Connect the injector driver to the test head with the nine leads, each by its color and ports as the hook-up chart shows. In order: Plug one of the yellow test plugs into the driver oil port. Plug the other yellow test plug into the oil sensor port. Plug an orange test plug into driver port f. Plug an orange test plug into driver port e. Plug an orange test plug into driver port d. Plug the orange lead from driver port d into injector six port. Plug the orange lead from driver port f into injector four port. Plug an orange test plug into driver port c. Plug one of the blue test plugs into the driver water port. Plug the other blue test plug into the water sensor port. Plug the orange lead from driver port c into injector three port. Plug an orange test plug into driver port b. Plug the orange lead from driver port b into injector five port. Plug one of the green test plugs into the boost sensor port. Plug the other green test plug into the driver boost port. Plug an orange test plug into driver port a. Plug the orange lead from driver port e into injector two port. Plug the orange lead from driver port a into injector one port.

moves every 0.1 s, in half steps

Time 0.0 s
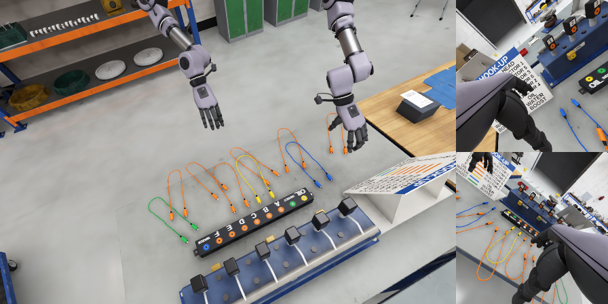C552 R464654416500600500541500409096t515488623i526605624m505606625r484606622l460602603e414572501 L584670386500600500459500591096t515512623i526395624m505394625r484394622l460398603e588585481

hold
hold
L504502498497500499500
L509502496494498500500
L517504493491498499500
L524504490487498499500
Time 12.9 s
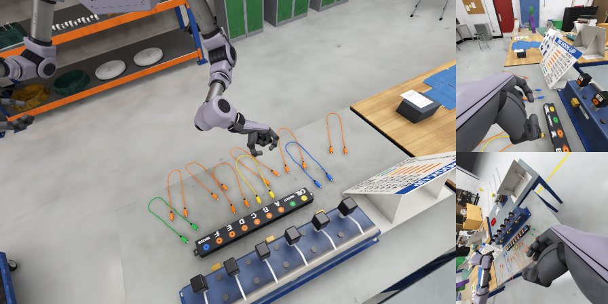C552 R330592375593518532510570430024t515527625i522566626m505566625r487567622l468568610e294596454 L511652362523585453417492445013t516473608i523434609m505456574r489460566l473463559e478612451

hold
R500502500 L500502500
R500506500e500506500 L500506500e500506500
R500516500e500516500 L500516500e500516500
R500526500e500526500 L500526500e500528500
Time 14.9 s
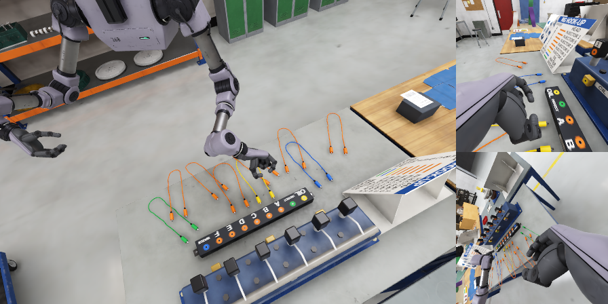C552 R330629375593518532510570430024t515527625i522566626m505566625r487567622l468568610e294631455 L511689362523585453417492445013t516473608i523434609m505456574r489460566l473463559e478646451

R500540500e500542500 L500542500e500542500
R500542500e500542500 L500542500e500542500
R500544500e500544500 L500544500e500542500
R500542500e500542500 L500542500e500542500
R500538500e499540498 L500540500e500542500
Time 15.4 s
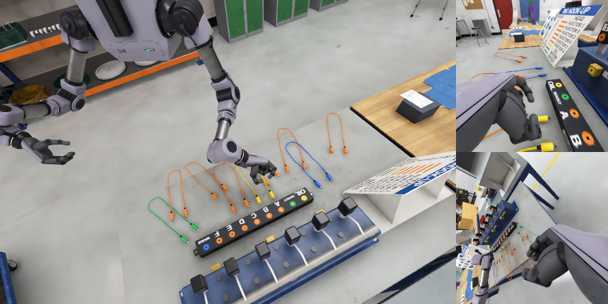C552 R330640375593518532510570430024t515527625i522566626m505566625r487567622l468568610e294642455 L511700362523585453417492445013t516473608i523434609m505456574r489460566l473463559e478658451

R500540500e500540500 L500540500e500542500
R500542500e500542500 L500540500e500542500
R500542500e500542500 L500540500e500542500
R500542500e500542500 L500542500e500542500
R500538500e499540498 L500538500e500540500
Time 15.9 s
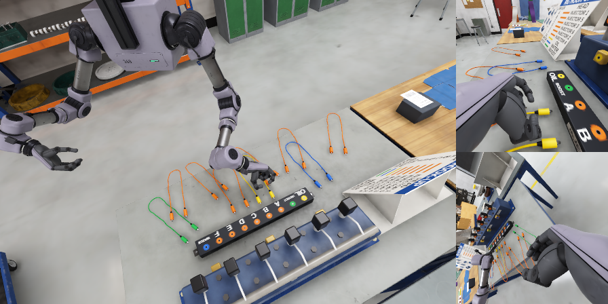C552 R330651375593518532510570430024t515527625i522566626m505566625r487567622l468568610e294653455 L511711362523585453417492445013t516473608i523434609m505456574r489460566l473463559e478669451

R500530500e497538497 L500532500e502540499
R500520500e495528498 L500522500e504532498
R500512500e497516499 L500512500e502518499
hold
hold
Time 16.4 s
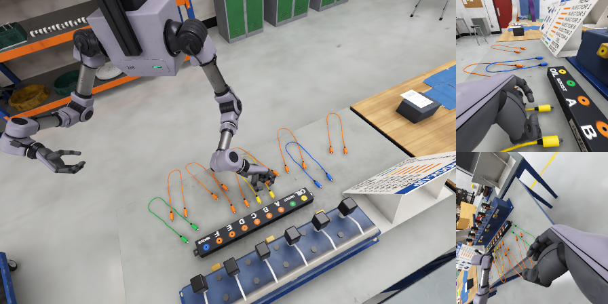C552 R330655375593518532510570429024t515527625i522566626m505566625r487567622l468568610e293659454 L511715362523585453417492445013t516473608i523434609m505456574r489460566l473463559e478675451

L510512494
L523520488
L529524486500502500500
L526522485
L518524491
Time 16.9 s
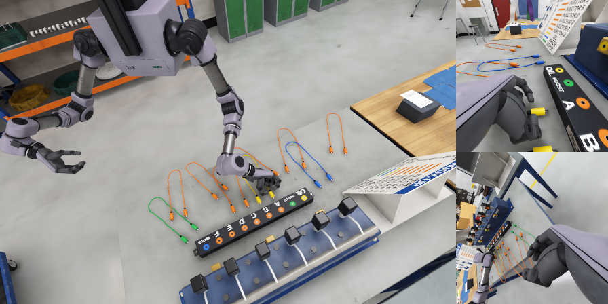C552 R330655375593518532510570430024t515527625i522566626m505566625r487567622l468568610e293659454 L517720358523585453417492446013t516473608i523434609m505456574r489460566l473463559e481674449

L510526494
L504524498
L500524500
L499526503
L499526503
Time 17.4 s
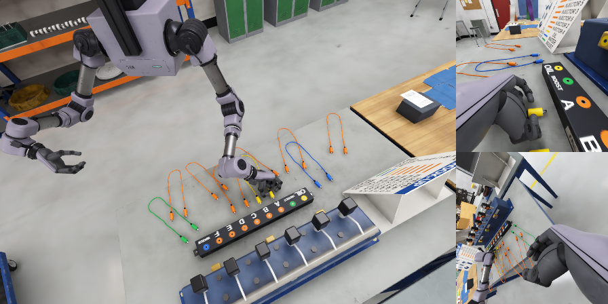C552 R330655375593518532510570429024t515527625i522566626m505566625r487567622l468568610e294659454 L518721358522587456417493445013t516473608i523434609m505456574r489460566l473464558e481674447

hold
hold
L499512503r500500501l500498502
L499500503t500498500i500502500
L499498503t500495500i500505500l500499502
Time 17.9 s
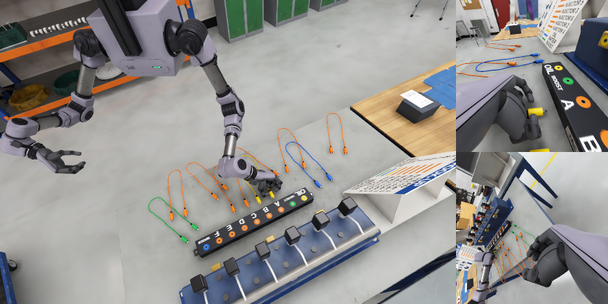C552 R330655375593518532510570430024t515527625i522566626m505566625r487567622l468568610e294659454 L517721358522587455417493445011t516472608i522435609m505456574r489460566l473462559e481674446

hold
Li500505500
Lt500498500i500505500
Li500505500
Lt500498500
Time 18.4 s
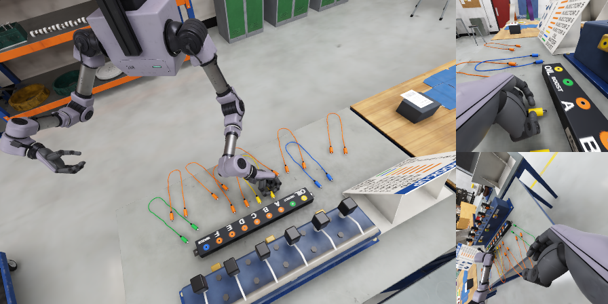C552 R330655375593518532510570430024t515527625i522566626m505566625r487567622l468568610e293659454 L518721358522586454417492445002t516467608i522443610m505456574r489460566l473462560e481674447

Lt500497500i500502500
Lt500496500
Lt500500499
Lt500496498i499505498m500500499r500500498l500500499
Lt501492496i500509495m500500497r500500497l500500497
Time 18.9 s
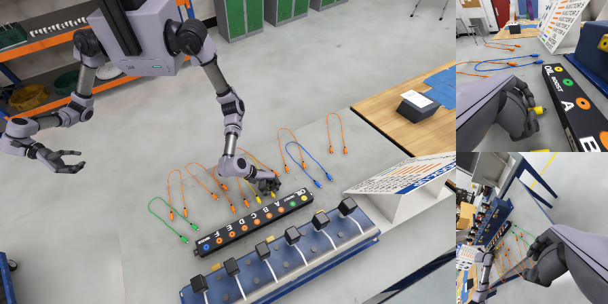C552 R330655375593518532510570430024t515527625i522566626m505566625r487567622l468568610e293659454 L518721358522586453417492446000t516464607i521447609m505456574r489460566l473462559e481674447

Lt501490495i499510494r500500497
Lt499500502i500496502m500500501r500500501l500500501
hold
hold
Ll500500502
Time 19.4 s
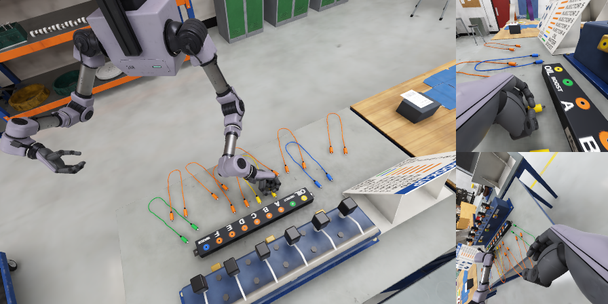C552 R330655375593518532510570430024t515527625i522566626m505566625r487567622l468568610e293659454 L518721358522585453417492446000t515462609i521446608m505456574r489460566l473463559e481674448

Lt500504500i500494501
Lt500507500i501489502
Lt500510500i501485501
Li501486501
hold
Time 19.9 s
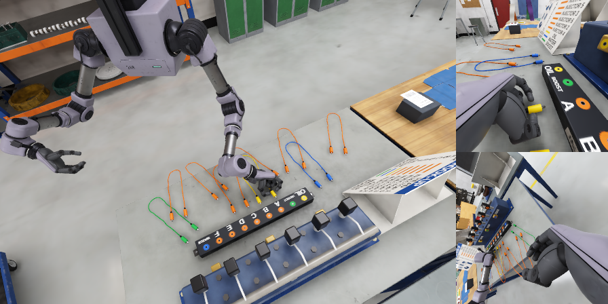C552 R330655375593518532510570430024t515527625i522566626m505566625r487567622l468568610e293659454 L518721358522586453416492446013t515472609i523430610m505456574r489460566l473463561e481674448

Li500501500l500499500
L493498505i499505500l500499499
L485486510
L477474513
L476470514
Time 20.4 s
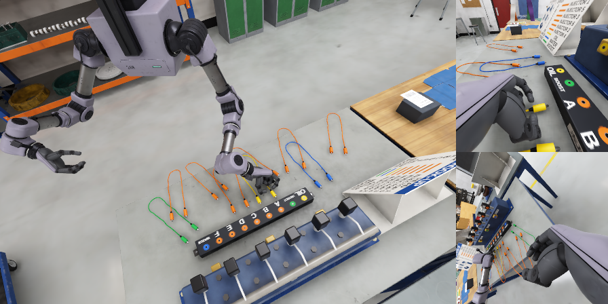C552 R330655375593518532510570430024t515527625i522566626m505566625r487567622l468568610e293659454 L514717360522585453417492446012t515473609i523434610m505456574r489460566l473462560e481674449

L483478511l500501500
L491490506
hold
hold
L520518492500496500500
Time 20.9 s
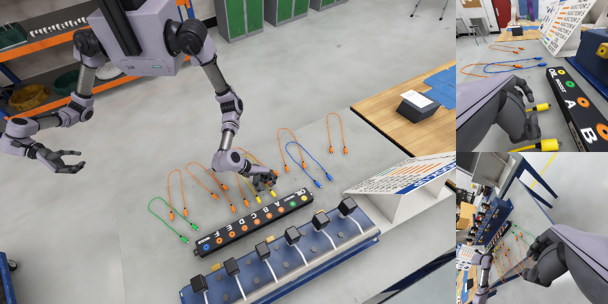C552 R330655375593518532510570430024t515527625i522566626m505566625r487567622l468568610e293659454 L513715361523585453417492445012t515472609i523434610m505456574r489460566l473463560e480675451

L538534487500492500500
L534534488
L515528494
L504522500
L498522501
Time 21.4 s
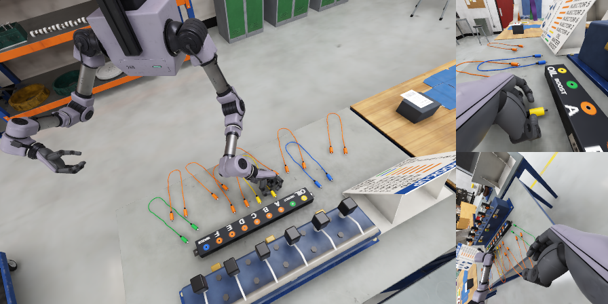C552 R330655375593518532510570430024t515527625i522566626m505566625r487567622l468568610e293659454 L519721359524586455418493443012t515472609i523434610m505456574r489460566l473463559e482674447

L497522499l500499501
L495522498t501499500i500502500
L496522500t500496500i499505500
hold
Lt500496500i500505500
